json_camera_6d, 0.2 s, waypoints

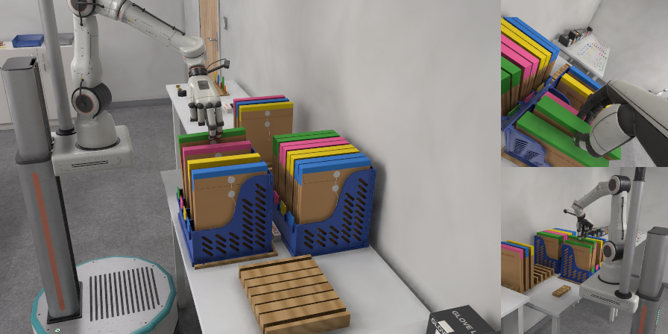R -131 -122 1678, 3 91 42, 28 39 -87, 25, tips 22 43 177, 34 89 178, 10 88 178, -14 61 80, -31 59 72. Base. Camera 958, 0 -91 -42
{"arm": {"position": [-0.131, -0.122, 1.678], "rotation": [0.959, -0.147, 0.244, 0.283, 0.393, -0.875], "gripper": 0.025, "thumb": [0.022, 0.043, 0.177], "index": [0.034, 0.089, 0.178], "middle": [0.010, 0.088, 0.178], "ring": [-0.014, 0.061, 0.080], "little": [-0.031, 0.059, 0.072]}, "base": [0.000, 0.000, 0.000]}

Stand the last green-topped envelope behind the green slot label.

{"arm": {"position": [-0.132, -0.114, 1.682], "rotation": [0.959, -0.148, 0.241, 0.281, 0.392, -0.876], "gripper": 0.010, "thumb": [0.023, 0.063, 0.171], "index": [0.033, 0.079, 0.175], "middle": [0.009, 0.077, 0.173], "ring": [-0.015, 0.061, 0.079], "little": [-0.030, 0.059, 0.072]}, "base": [0.000, 0.000, 0.000]}
